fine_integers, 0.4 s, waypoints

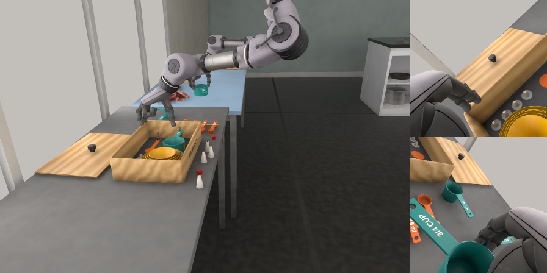R 423 -269 172, 0 0 -100, 74 67 0, 73, tips 15 4 124, 25 91 125, 5 92 125, -12 43 57, -28 40 52. L 331 400 210, 0 -1 -100, -100 0 0, 96, tips 15 10 123, 26 -104 125, 5 -104 125, -11 -40 66, -27 -38 59. Base. Camera -174 1300 573, 32 -87 -38, -94 -33 -4
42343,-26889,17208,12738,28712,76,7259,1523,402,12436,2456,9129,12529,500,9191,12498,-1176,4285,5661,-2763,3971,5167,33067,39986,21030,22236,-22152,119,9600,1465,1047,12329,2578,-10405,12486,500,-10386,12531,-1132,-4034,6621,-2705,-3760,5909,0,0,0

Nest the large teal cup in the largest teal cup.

42355,-26901,17245,12740,28710,97,5796,1573,1289,12518,2456,8739,12555,500,8764,12448,-1167,4294,5663,-2742,3978,5159,33097,39948,21023,22244,-22158,102,9600,1478,1097,12342,2540,-10418,12528,500,-10321,12529,-1134,-4034,6632,-2710,-3758,5918,-441,-2938,1813
